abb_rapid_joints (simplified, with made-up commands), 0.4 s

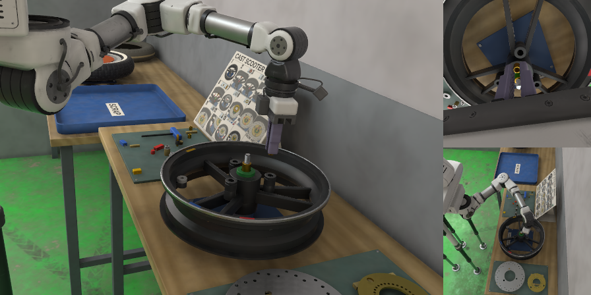R joints -47 106 89 108 75 86 -47, 707 -68 181, 0 0 -100, -23 -97 0, 11. Torso joints 649. Base. Camera 249 -801 541, 38 83 -40, 92 -38 8
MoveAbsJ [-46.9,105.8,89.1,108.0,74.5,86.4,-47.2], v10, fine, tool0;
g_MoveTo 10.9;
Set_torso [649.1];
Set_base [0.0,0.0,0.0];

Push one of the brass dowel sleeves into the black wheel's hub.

MoveAbsJ [-45.5,103.9,92.0,108.5,77.3,83.9,-48.5], v80, fine, tool0;
g_MoveTo 0.0;
